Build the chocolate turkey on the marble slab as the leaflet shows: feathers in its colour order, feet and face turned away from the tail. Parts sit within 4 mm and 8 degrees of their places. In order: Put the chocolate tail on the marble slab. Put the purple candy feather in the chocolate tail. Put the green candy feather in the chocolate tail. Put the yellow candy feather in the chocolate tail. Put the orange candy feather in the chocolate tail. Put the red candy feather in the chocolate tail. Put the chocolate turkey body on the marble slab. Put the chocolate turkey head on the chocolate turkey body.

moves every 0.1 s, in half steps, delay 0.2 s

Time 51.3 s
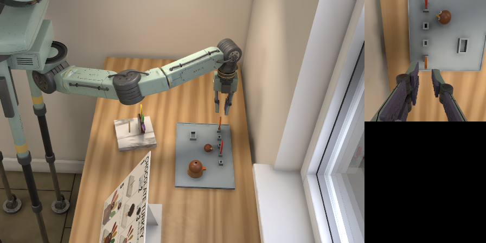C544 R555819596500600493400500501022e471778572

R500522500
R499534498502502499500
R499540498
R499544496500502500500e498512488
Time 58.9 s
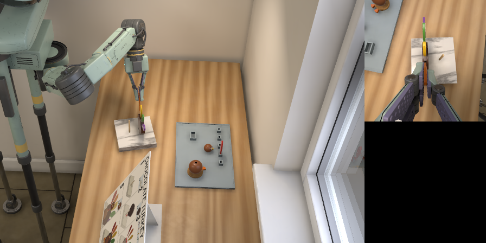C544 R477812600510588455402502482003e432757547

hold
hold
hold
hold
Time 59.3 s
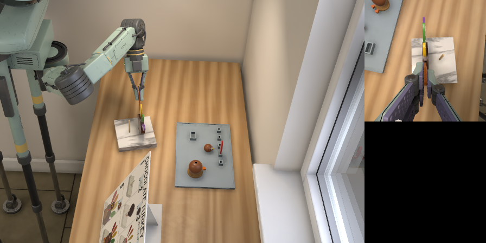C544 R477812600510589455402502482003e432757547

hold
hold
hold
hold
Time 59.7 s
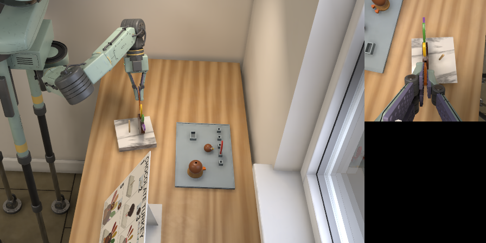C544 R477812600510589455402502482003e432757547

hold
hold
R500502500505498502500
R499504498508496503500
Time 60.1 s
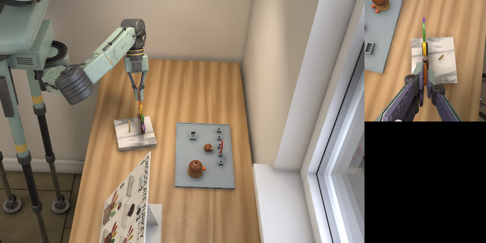C544 R477812600510589455402502482003e432757547

R500510496508496503500
R500512496
R500512496
R501510497
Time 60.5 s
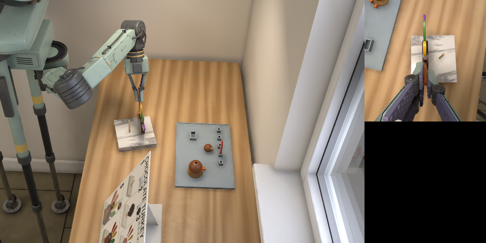C544 R477813600509591459402501480003e431759545

hold
R500502500
hold
hold
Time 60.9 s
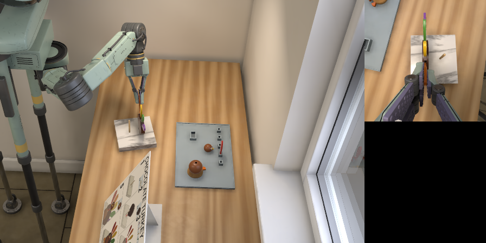C544 R477815599509591459402501480003e431761544

R500500500501500502500
hold
hold
hold
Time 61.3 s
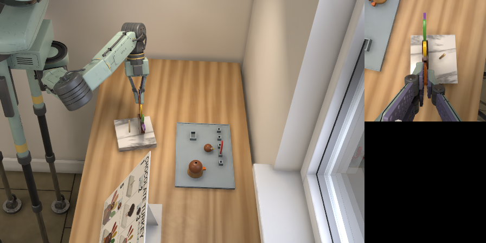C544 R477815599509591459402501480003e431761544

hold
hold
R500508496
R502514493
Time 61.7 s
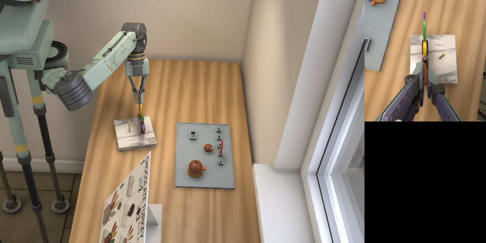C544 R477815599509591459402500480003e431761544

R502518493
R503522490
R503522490
hold
